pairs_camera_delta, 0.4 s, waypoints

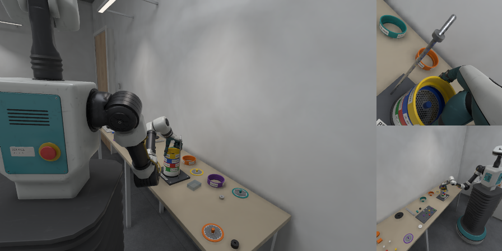R -96 161 1114, -6 96 26, 68 -15 71, 96, tips 14 -13 123, 24 103 125, 6 99 126, -10 43 56, -22 42 51. Base. Camera 609, 7 -96 -26

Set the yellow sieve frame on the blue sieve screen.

position x=+0 y=+4 z=+1 rotation rx=+0.1 ry=-0.4 rz=+0.3 grip=-12 thumb thumb_x=+1 thumb_y=+12 thumb_z=+2 index index_x=+0 index_y=-3 index_z=+0 middle middle_x=+0 middle_y=-2 middle_z=-1 ring ring_x=+0 ring_y=+0 ring_z=+0 little little_x=+1 little_y=-1 little_z=+1 | base forward=+0 left=+0 turn_left=+0.0
